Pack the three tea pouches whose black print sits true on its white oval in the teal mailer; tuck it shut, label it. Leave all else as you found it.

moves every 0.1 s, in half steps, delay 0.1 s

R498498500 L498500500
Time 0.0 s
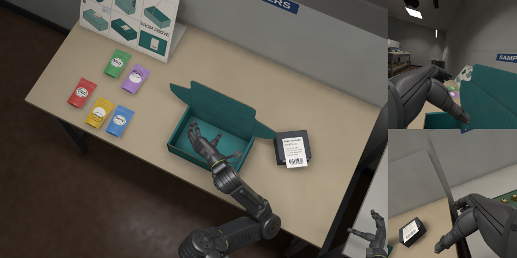C570 R629926318450551570583504556081t513490603i518589604m503590605r489590602l476588586e636944210 L505914394508548587589536472081t513510603i518411604m503411605r489410602l476412586e554965324

R498496500 L498496500
R498488500e500490502 L498490500e500492498
R498478500e500480500 L498478500e500480498
R496466498e500466500 L496466498e500468498
R496454498e500456502 L496454498e500456500
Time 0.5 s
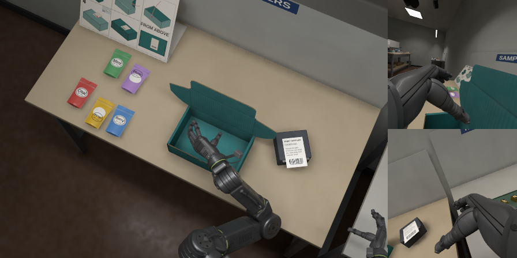C570 R630925318450551570583504556081t513490603i518589604m503590605r489590602l476588586e636942210 L505913395508548587589536472081t513510603i518411604m503411605r489410602l476412586e554963324

R496442498e500448504 L496444498e502446502
R498432500e501440506 L498434500e503436506
R498434500e502442504 L498436500e502438504
R498440500e500444502 L498440500e500442502
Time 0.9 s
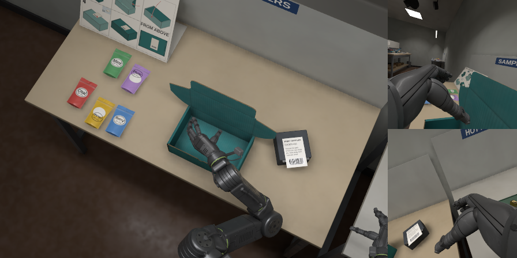C570 R629916318450551570583504556081t513490603i518589604m503590605r489590602l476588586e636934210 L505904394508548587589536472081t513510603i518411604m503411605r489410602l476412586e554955325

R498444500e500446502 L498444500e500446498
R498444500e500446502 L498444500e500446498
R498442500e500444502 L498442500e500444500
R498444500e500446500 L498444500e500446498
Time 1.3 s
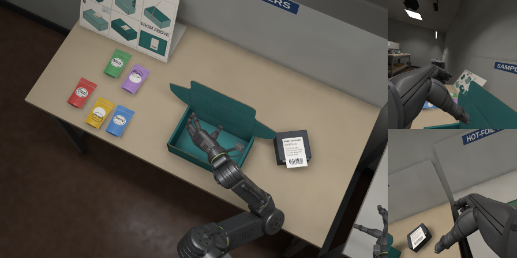C570 R629907318450551570583504556081t513490603i518589604m503590605r489590602l476588586e636925210 L505895395508548587589536472081t513510603i518411604m503411605r489410602l476412586e555946325

R498444498e500444500 L498444498e500446498
R498446498e500446500 L498446498e500448498
R496446498e500448502 L496446498e500448498
R496444500e500448502 L496444500e500446500
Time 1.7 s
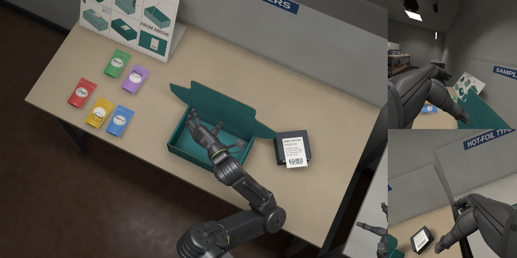C570 R629899318450551570583504556081t513490603i518589604m503590605r489590602l476588586e636916210 L505887395508548587589536472081t513510603i518411604m503411605r489410602l476412586e555937325

R496444500e500448502 L496446500e498448498
R498444500e500446502 L498444500e498446498
R498444500e500444502 L498444500e498446498
R498442500e500444500 L498444500e500446498
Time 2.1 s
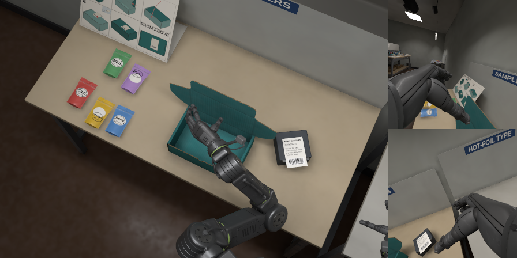C570 R629889318450551570583504556081t513490603i518589604m503590605r489590602l476588586e636907210 L505877395508548587589536472081t513510603i518411604m503411605r489410602l476412586e555928325

R498444498e500444502 L498446500e500446498
R498446498e500448500 L498448498e500448498
R498448500e500450502 L496448498e500450498
R496446500e500448502 L496446498e500448498
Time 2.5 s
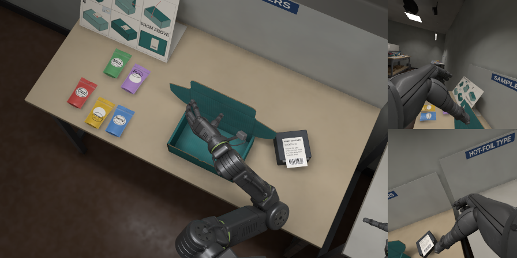C570 R629880318450551570583504556081t513490603i518589604m503590605r489590602l476588586e636898210 L505868395508548587589536472081t513510603i518411604m503411605r489410602l476412586e555919325

R496444500e500446502 L496444500e500446500
R496446500e500446502 L498446500e498448498
R498450498e498450500 L498450500e496452496
R498458498e498454498 L498458500e495460489
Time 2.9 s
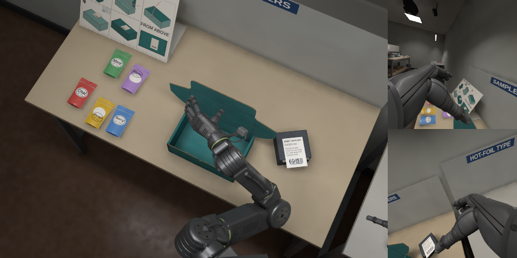C570 R629872318450551570583504556081t513490603i518589604m503590605r489590602l476588586e636890210 L505859394508548587589536472081t513510603i518411604m503411605r489410602l476412586e555910325

R498468498e498464498 L496468500e497470490
R496480500
hold
hold
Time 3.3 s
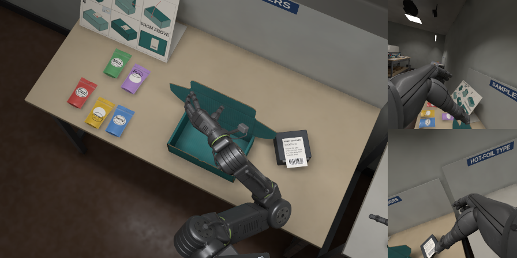C570 R629866318450551570583504556081t513490603i518589604m503590605r489590602l476588586e636883210 L505854395508548587589537472081t513510603i518411604m503411605r489410602l476412586e554905324

R498496500
L498498498
hold
hold
B500502501
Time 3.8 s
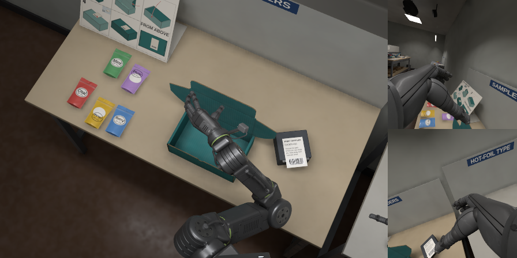C570 R629866318450551570583504556081t513490603i518589604m503590605r489590602l476588586e636883210 L505854395508548587589536472081t513510603i518411604m503411605r489410602l476412586e554904324

B499508505
B498518512
B496530520
B494540526
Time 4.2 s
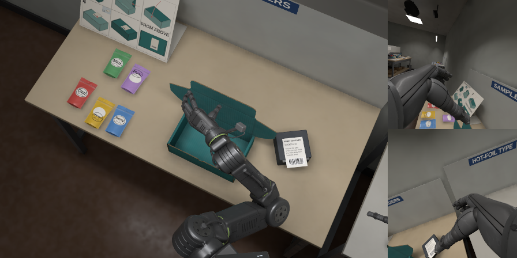C570 R627866321449551569582504557081t513490603i518589604m503590605r489590602l476588586e634883214 L501853395506548588589537473081t513510603i518411604m503411605r489410602l476412586e550904327

B493548531
B492555536
B491560540
B490563542
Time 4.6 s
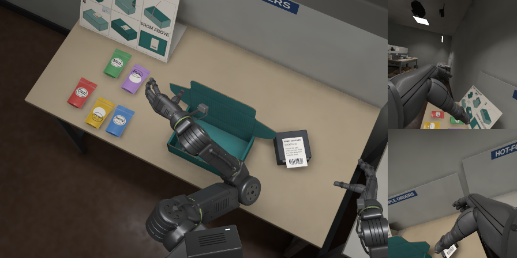C570 R603866346443551564576504565081t513490603i518589604m503590605r489590602l476588586e621883239 L471854409498548588591536482081t513510603i518411604m503411605r489410602l476412586e527904344

B489564542
B490564542
B491561540
B491556537
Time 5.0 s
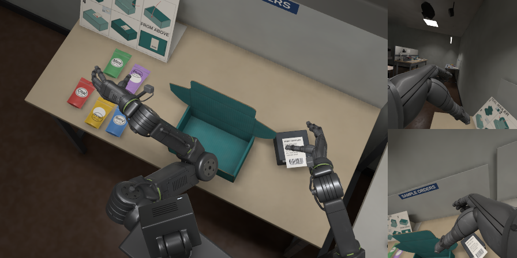C570 R573866371436551557568504573081t513490603i518589604m503590605r489590602l476588586e599883270 L435854419489548587593537492081t513510603i518411604m503411605r489410602l476412586e494904362

B492550533
B494542528
B496533522
B497522515
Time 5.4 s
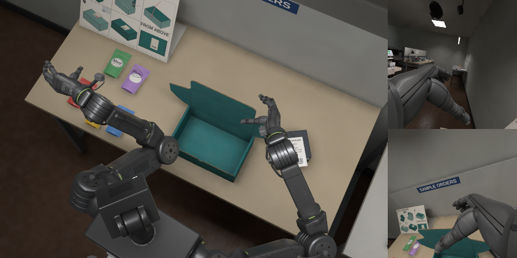C570 R540866393430552550560504580081t513490603i518589604m503590605r489590602l476588586e580883294 L397854425480548585593536502081t513510603i518411604m503411605r489410602l476412586e465904374

B498511507
hold
hold
hold
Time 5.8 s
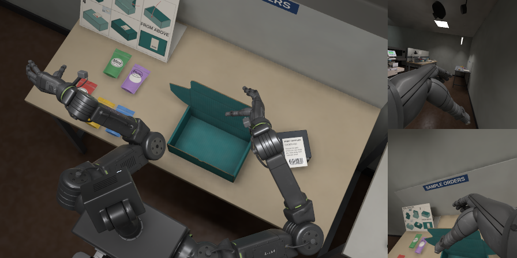C570 R529866399429552547557504582081t513490603i518589604m503590605r489590602l476588586e574883299 L385854426476548584593536505081t513510603i518411604m503411605r489410602l476412586e457904377

hold
hold
hold
hold
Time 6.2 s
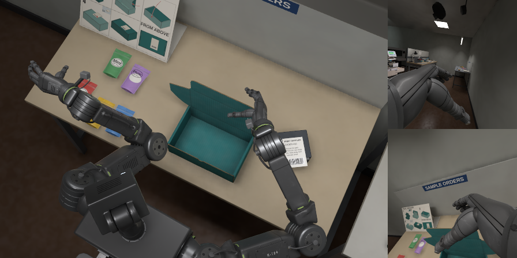C570 R530866398429551548557504582081t513490603i518589604m503590605r489590602l476588586e574883299 L386853425476548584593537505081t513510603i518411604m503411605r489410602l476412586e457904377

hold
hold
hold
Li501500500r500509501l500502501
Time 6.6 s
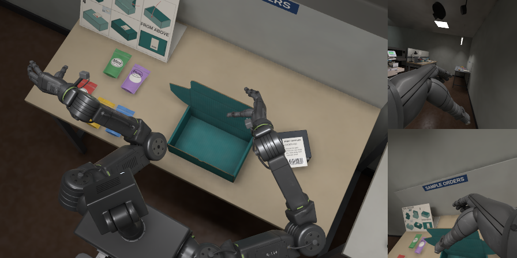C570 R529866398429551548557504582081t513490603i518589604m503590605r489590602l476588586e574883299 L386853425476548584593537505081t513510603i518411604m503411605r489410602l476412586e457904377

Lm501500500r500536496l502520506
Li502500500m502500500r502553473l505545497
Lr502543457l506551473
Lr502519463l503531461
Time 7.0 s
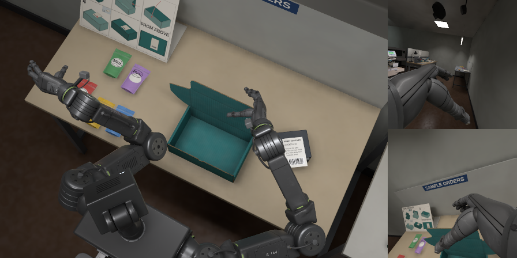C570 R529866398429551548557504582081t513490603i518589604m503590605r489590602l476588586e574883299 L386854425476548584593536505081t513510603i519411604m504411605r489448596l478435591e457904377

Ll502510471
hold
Lr500500496l501500495
L494526503498496498500r500499497l500499497e481532488
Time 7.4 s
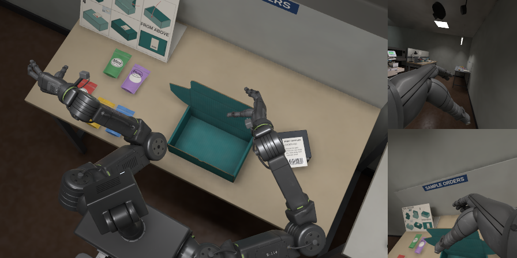C570 R529866398429551548557504582081t513490603i518589604m503590605r489590602l476588586e574883299 L386853425476548584593536505081t513511603i520411604m505411605r491467559l482468554e457904377

L491568513494490495500e449576469
L486608523493486491500r500500499l500500499e419610448
L483630528491484491500e400618434
L481638530489486489500e391608427
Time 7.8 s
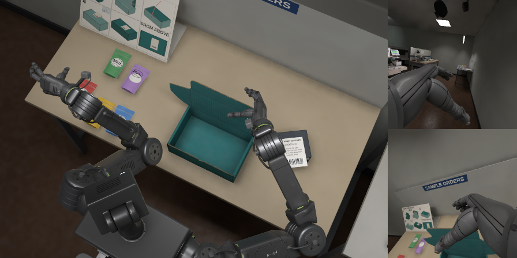C570 R530866398429551548557504582081t513490603i518589604m503590605r489590602l476588586e574883299 L385859427474550583593535507081t513511603i520411604m505411605r491466556l482467551e451913373

L481640528489488489500e389592427
L481638526489492489500e395574427
L481638526489496487500e407558429
L481638526491500487500e412546431
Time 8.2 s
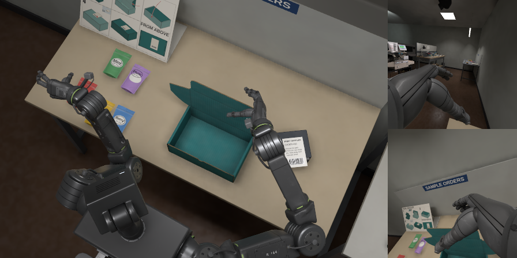C570 R529866398429551548557504582081t513490603i518589604m503590605r489590602l476588586e574883299 L382885432471556577594530513081t513511603i520411604m505411605r492466556l482467550e433930361

L479640528491504487500e426536434
L479640528491510487500e444526436
L479638526489516487500e458520440
L479638526489524487500e461514442
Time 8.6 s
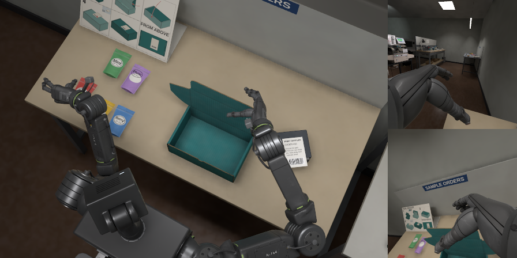C570 R529866398429551548557504582081t513490603i518589604m503590605r489590602l476588586e574883300 L380907437476562575596524511081t513511603i520411604m505411605r492466556l482467550e420937350

L479638526489528487500t500499500i500501500m500501500e455512445
L479638526491534487500e427510449
L479638528491538487500t500498501i500502501m500502500e386502451
L477636528491542489500i500501501e352488455
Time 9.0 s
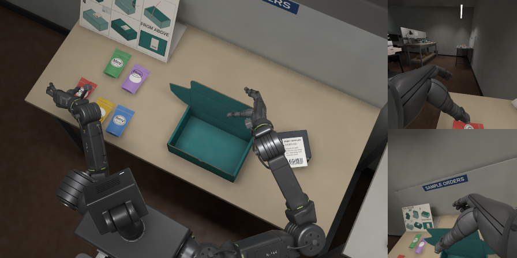C570 R529866398429551548557504582081t513490603i518589604m503590605r489590602l476588586e574883299 L377928442489567573598519498081t513510603i520412604m505411605r492466556l482467550e413939341

L475636528489546489500t500498501i500502501m500503500e356478468
L477634526489548489500e385474483
L479630526489550489500e406472499
L484602521491540491500e429476507
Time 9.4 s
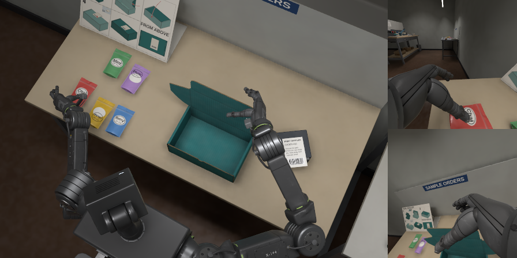C570 R529866398429551548557504582081t513490603i518589604m503590605r489590602l476588586e574883300 L374953447512571569595511471081t513508604i520414605m505414605r492466556l482467550e391937335

L489560511
hold
hold
hold
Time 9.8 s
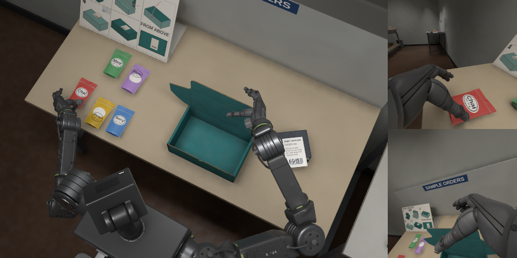C570 R529866399429551548557504582081t513490603i518589604m503590605r489590602l476588586e574883300 L372966450526573563589506456080t513507604i520414605m505414605r492466556l482467550e383934336

L502498500
hold
L502504502498500502500t500499500i500501500
L507524511491500505500t500495501m500503500r500500499l500500499
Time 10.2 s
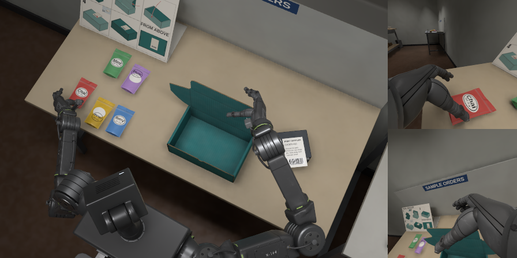C570 R529866399429551548557504582081t513490603i518589604m503590605r489590602l476588586e574883300 L373966450526573563589506455080t513507604i520414605m505414605r492466556l482467550e383934336

L514544519483500508500t500499500m500501500r500500499l501500500
L516558522481498508500r500499500
L514558517483498508500r500500501
L509552511489500505500
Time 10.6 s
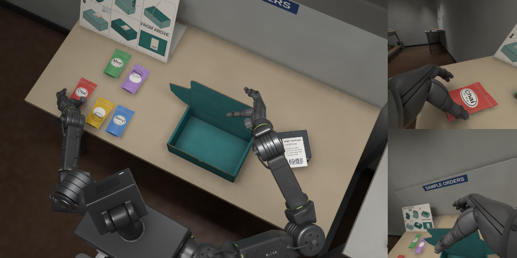C570 R529866399429551548557504582081t513490603i518589604m503590605r489590602l476588586e574883300 L374974453523579557589506455077t513505605i520415605m505416605r492466555l483467550e385934341

L504542502
L500526498
hold
L500504498
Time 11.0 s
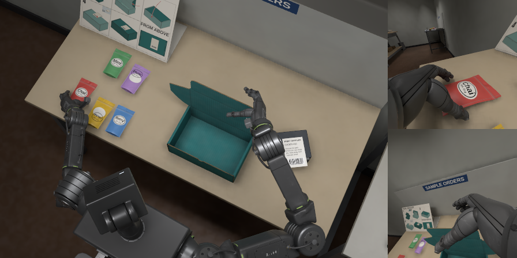C570 R529866399429551548557504582081t513490603i518589604m503590605r489590602l476588586e574883300 L375980454522581554589506455078t513506604i520415605m505416605r492466556l483467550e388935344

Lt500496500i500503500m500503500
Lt500491500i500509500m500509500
Lt500488500i500511500m500512500
Lt500489500i500511500m500512500
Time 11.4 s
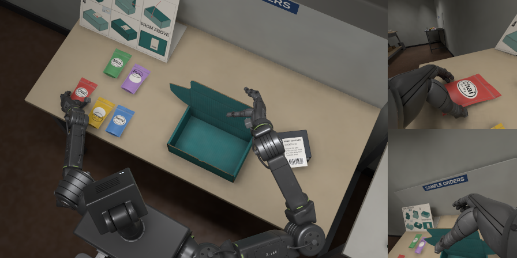C570 R529866399429551548557504582081t513490603i518589604m503590605r489590602l476588586e574883300 L375981454522581554589506455065t513499605i520422606m505422605r492466556l483467550e388935344

Lt500498500i501500500m500501500r500500499
Lt500494500i500502500m500503500r500500498l500500498
Lt500494500i500502500m500503500r500500497
Ll500500498
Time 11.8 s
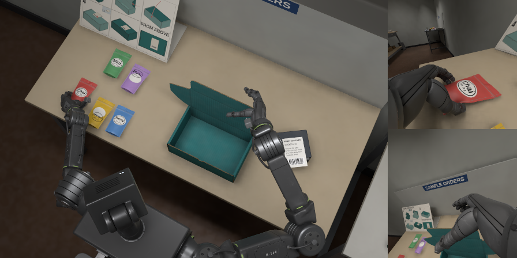C570 R529866399429551548557504582081t513490603i518589604m503590605r489590602l476588586e574883300 L375981454522581554589506455053t513493605i520427606m505428605r492466555l483467549e388935344

Lt500495500i500502500m500503500r500500498l500500498
Lt500496500i500502500m500503500r500500498
Lt500496499i500503499m500504499l500499498
Lt500496499r500499498
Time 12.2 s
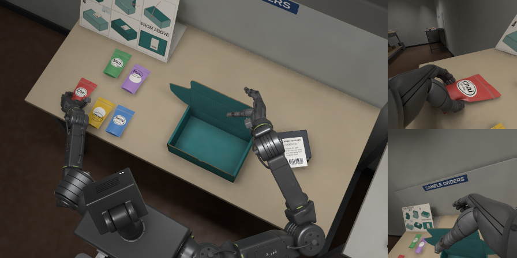C570 R529866399429551548557504582081t513490603i518589604m503590605r489590602l476588586e574883300 L375981454522581554589506455045t513488605i520431606m505431606r492467552l482467547e388935344

Lt500496500i500503500m500504500
Lt500498500m500503500
Lr500500501l500500501
L498496496m500502500
Lt499499500r500500502l500501502
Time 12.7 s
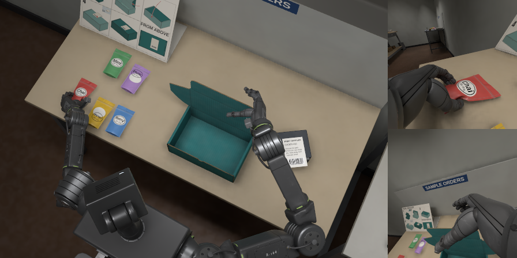C570 R529866399429551548557504582081t513490603i518589604m503590605r489590602l476588586e574883300 L375981454522581554589506455039t513486604i520434605m505434605r492466551l482466546e388935344

hold
L500498498r500500502
Lt500499500l501500501
hold
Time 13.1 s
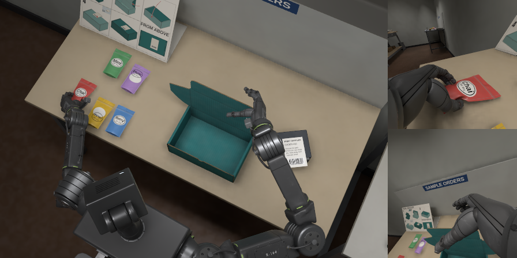C570 R529866399429551548557504582081t513490603i518589604m503590605r489590602l476588586e574883300 L375981453522581554589506455039t513486604i520434605m505435605r492466553l482467548e388935344

hold
Lr500500501l500500501
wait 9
L502466496e484496496
L509434495502504498500
L525402490504512496500
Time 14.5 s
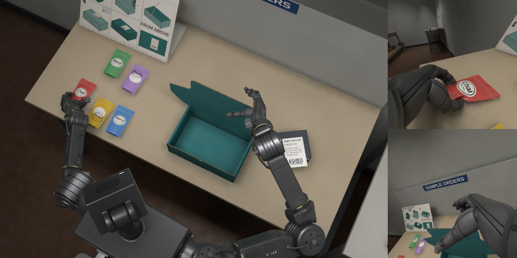C570 R529866399429551548557504582081t513490603i518589604m503590605r489590602l476588586e574883300 L375980453522581554589506455039t513486604i520434605m505435605r492466555l482467549e388935344

L544386484507522495500
L560380480509530493500
L573380475511536493500e444478472
L586390468511542493500
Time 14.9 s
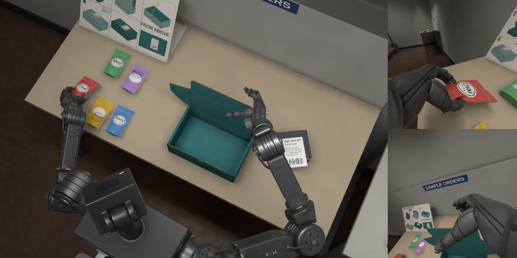C570 R529866399429551548557504582081t513490603i518589604m503590605r489590602l476588586e574883300 L379965452527580554586506449039t513486604i520434605m505435605r492466555l482467549e381933339

L600404462509546493500
L613426457507550493500
L623444454505550494500
L627458450503552494500e468480497
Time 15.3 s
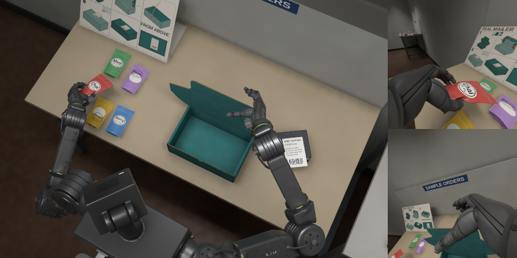C570 R529866399429551548557504582081t513490603i518589604m503590605r489590602l476588586e574883300 L396947446543575549570506429039t513486604i520434605m505435605r492466555l482467549e374929336

L632466449502552496500e471480505
L632472449502552496500e474482516
L634474449500552496500
L634474449500552496500
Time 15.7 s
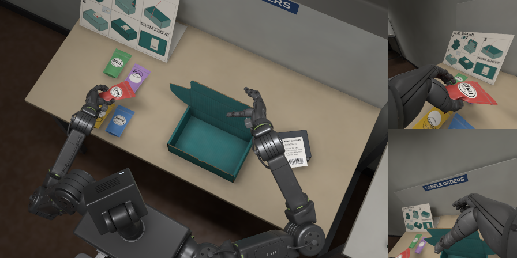C570 R529866399429551548557504582081t513490603i518589604m503590605r489590602l476588586e574883300 L418941438557574536548506412039t513486604i520434605m505435605r492466555l482467549e369927335

L634474449500552496500
L636478449500552496500
L636482449500552498500
L638490449502550500500
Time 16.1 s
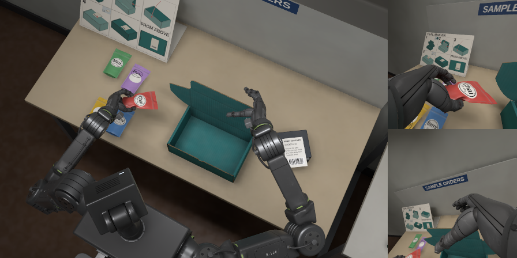C570 R529866399429551548557504582081t513490603i518589604m503590605r489590602l476588586e574883300 L439937430566573519522506403039t513486604i520434605m505435605r492466555l482467549e369926341

L638496449502548502500e534504566
L637502451502546504500e546506567
L637506451502546504500e560510566
L637512451501544506500e572514561
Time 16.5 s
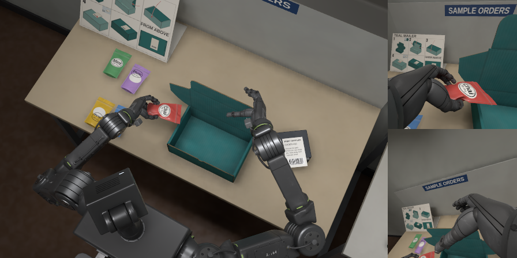C570 R529866399429551548557504582081t513490603i518589604m503590605r489590602l476588586e574883300 L462936421567574502495506400039t513486604i520434605m505435605r492466555l482467549e374927351

L638518449501542508500
L636524447503540510500
L634532443503538512500
L630538440505534513500
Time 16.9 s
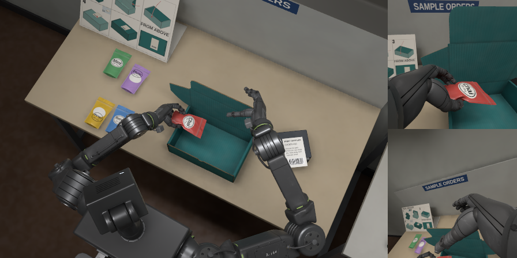C570 R529866399429551548557504582081t513490603i518589604m503590605r489590602l476588586e574883300 L484939413563577487472506404039t513486604i520434605m505435605r492466555l482467549e386929359

L622542442505530513500
L587530456505522509500
L549516475
hold
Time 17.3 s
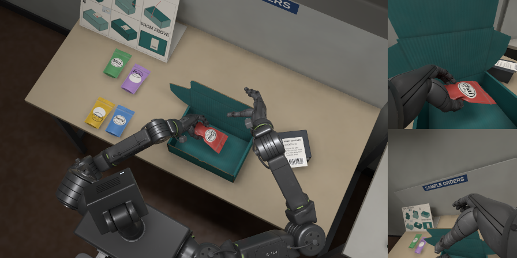C570 R529866398429551548557504582081t513490603i518589604m503590605r489590602l476588586e574883300 L501945404555581479457506410039t513486604i520434605m505435605r492466555l482467549e401932363

hold
L500500498500500500500
hold
hold
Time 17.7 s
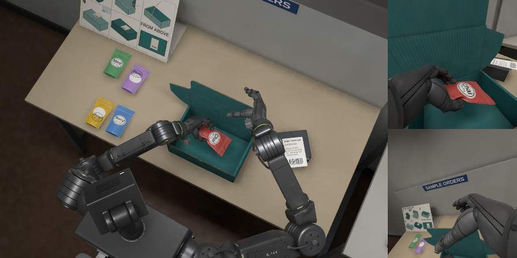C570 R529866398429551548557504582081t513490603i518589604m503590605r489590602l476588586e574883300 L505947402553582478453506412039t513486604i520434605m505435605r492466555l482467549e403932363

hold
hold
hold
hold
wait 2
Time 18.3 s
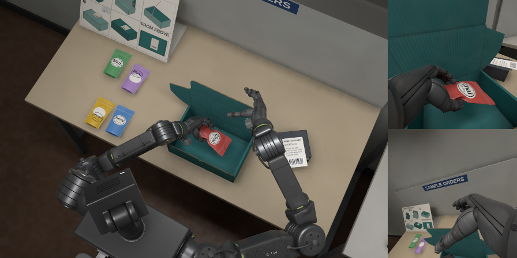C570 R529866398429551548557504582081t513490603i518589604m503590605r489590602l476588586e574883300 L505947402553582478454506412039t513486604i520434605m505435605r492466555l482467549e403932363

hold
L496536500503500508500
L494576501508498517500
L492608503510498523500
L492616503512498523500
L490612501510498521500
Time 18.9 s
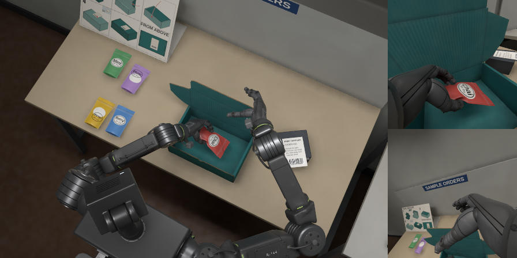C570 R529866398429551548557504582081t513490603i518589604m503590605r489590602l476588586e574883300 L505954403549585480454505412039t513486604i520434605m505435605r492466555l482467549e404933361

L490604501510498519500
L490586501
L490570501t500499500
L492544501t500504500i500496500m500496500
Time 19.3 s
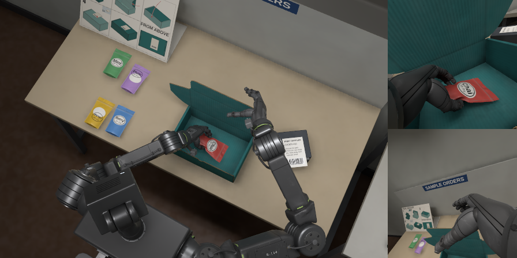C570 R529866398429551548557504582081t513490603i518589604m503590605r489590602l476588586e574883300 L503974403538591485454505411039t513486604i520434605m505435605r492466555l482467549e406934358

L494522501t500512501i500489501m500489501r500500501l500500501
Lt500517500i500485500m500484500
Li500488500
Lt500508499i500494499m500493499
